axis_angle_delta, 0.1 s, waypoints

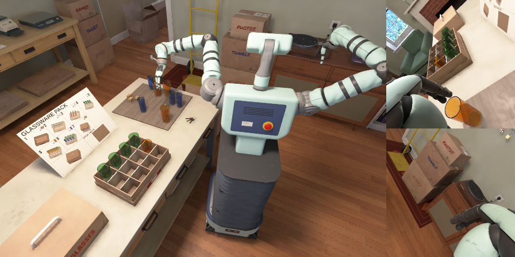R 430 -348 1154, 0 0 -100, 100 0 0, 81, tips 13 -10 103, 18 89 104, 3 90 105. L 277 565 997, -2 0 -100, 100 2 -2, 80, tips 13 7 104, 18 -85 106, 4 -86 106. Base. Camera -826 162 1768, 69 12 -71, 17 -99 -1

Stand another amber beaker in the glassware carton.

right position: 0.0 0.1 0.0; rotation: -0.57 -0.80 0.21 0.1
left position: 7.7 0.5 -1.9; rotation: -0.06 -0.80 0.60 0.8; gripper: 8.0; thumb: 0.0 0.0 0.0; index: 0.0 -0.1 0.0; middle: -0.1 0.1 0.0
base: 0.0 0.0 0.0
